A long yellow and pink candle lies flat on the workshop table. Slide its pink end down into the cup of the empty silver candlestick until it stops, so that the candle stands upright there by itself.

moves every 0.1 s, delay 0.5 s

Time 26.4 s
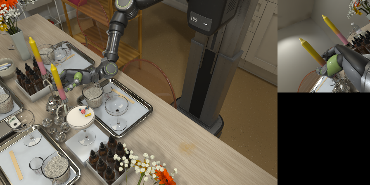C546 R429661410462498407408487538037t516524613i525577614m506577615r489577611l472579598e489629505

R515483535
R516479536
R515479534
R512483525
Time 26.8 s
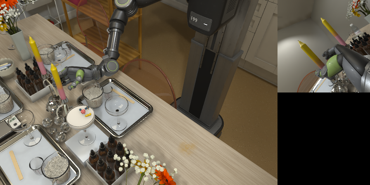C546 R431660416462498407408487538062t516511614i525588613m506590615r489589611l472587596e488627513

R508488516
R505494507
hold
hold
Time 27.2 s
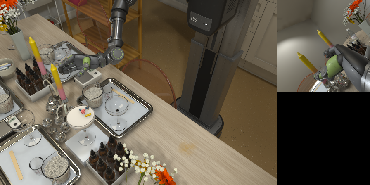C546 R436653431462498408408487538069t516507613i525591612m506594615r489594611l471591594e489620529

hold
hold
R501500500
R500500500
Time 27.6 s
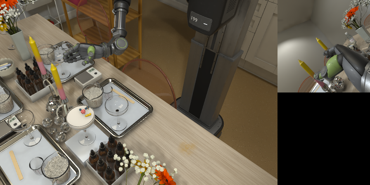C546 R439649437462498407408487538069t516507613i525591612m506594615r489594611l471591594e490618534

R500500500
hold
hold
hold
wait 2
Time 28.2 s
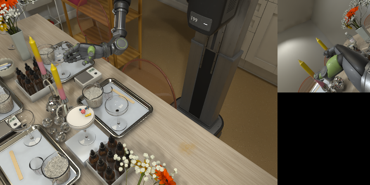C546 R439649437462498407408487538069t516507613i525591612m506594615r489594611l471591594e490618534

hold
hold
hold
hold
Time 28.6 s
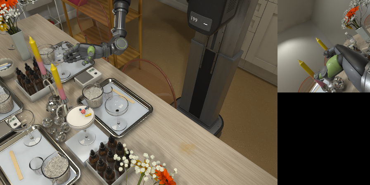C546 R439649437462498407408487538069t516507613i525591612m506594615r489594611l471591594e490618534

hold
hold
hold
hold
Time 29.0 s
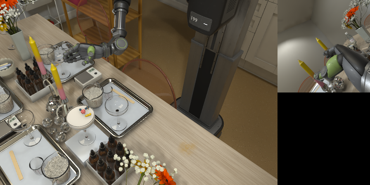C546 R439649437462498407408487538069t516507613i525591612m506594615r489594611l471591594e490618534

hold
hold
hold
hold
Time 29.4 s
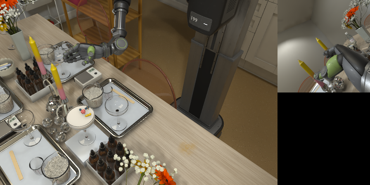C546 R439649437462498407408487538069t516507613i525591612m506594615r489594611l471591594e490618534

hold
hold
hold
hold
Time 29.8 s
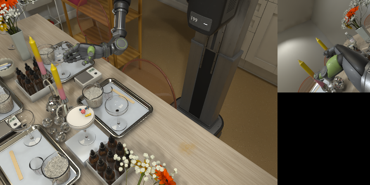C546 R439649437462498407408487538069t516507613i525591612m506594615r489594611l471591594e490618534

done
